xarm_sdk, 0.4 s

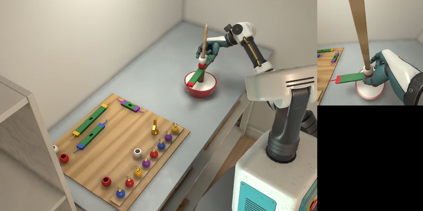R 599 -476 187, 9 61 -78, 98 -18 -2, 34, tips 15 13 125, 15 81 126, 6 44 73, -10 40 63, -22 40 57. Base. Camera -80 533 1074, 49 -52 -70, -73 -69 0
arm.set_servo_cartesian([599.0, -475.6, 187.2, -178.6, -38.3, 79.0])
arm.set_gripper_position(300)
arm.move_thumb(14.6, 13.4, 124.5)
arm.move_index(14.7, 80.6, 125.8)
arm.move_middle(5.9, 43.8, 73.2)
arm.move_ring(-10.2, 40.4, 62.6)
arm.move_little(-21.7, 39.8, 57.4)
base.move(0.0, 0.0, 0.0)

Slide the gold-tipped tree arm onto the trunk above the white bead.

arm.set_servo_cartesian([590.2, -519.0, 215.5, -179.1, -36.9, 77.3])
arm.move_thumb(14.6, 12.7, 124.5)
arm.move_index(14.7, 80.4, 125.8)
arm.move_middle(6.0, 43.8, 74.1)
arm.move_ring(-10.2, 40.4, 65.2)
arm.move_little(-21.3, 39.5, 58.8)
base.move(-0.1, 0.0, 0.0)
